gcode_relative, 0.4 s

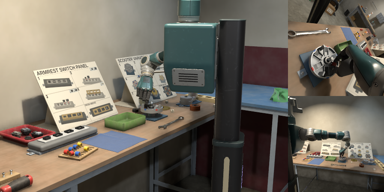R 332 -531 67, 11 4 -99, -20 98 2, 3, tips 15 33 124, 16 58 125, 7 45 64, -10 41 58, -22 41 52. Base. Camera -148 1330 515, 25 -95 -21, -97 -26 0

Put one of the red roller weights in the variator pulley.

G91 G1 X-0.2 Y0.5 Z-4.0 A0.0 B0.0 C0.0 S0.0
